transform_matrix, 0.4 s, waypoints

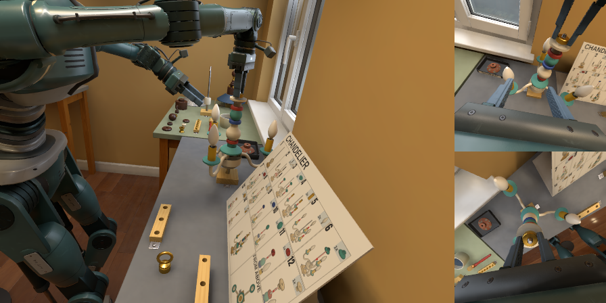R 568 24 327, 0 0 -100, -59 -81 0, 29. L 459 109 276, 81 -20 -56, -24 -97 -1, 69. Base. Camera 307 -727 483, 29 86 -42, 96 -26 12
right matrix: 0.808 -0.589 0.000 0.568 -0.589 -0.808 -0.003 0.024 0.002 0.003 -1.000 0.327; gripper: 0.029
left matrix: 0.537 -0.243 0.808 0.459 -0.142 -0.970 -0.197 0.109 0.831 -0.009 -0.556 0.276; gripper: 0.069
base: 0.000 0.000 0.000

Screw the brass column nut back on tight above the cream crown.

right matrix: 0.031 -0.999 -0.008 0.568 -0.999 -0.031 -0.011 0.023 0.011 0.008 -1.000 0.325; gripper: 0.000
left matrix: 0.537 -0.243 0.808 0.459 -0.142 -0.970 -0.197 0.108 0.831 -0.009 -0.556 0.276
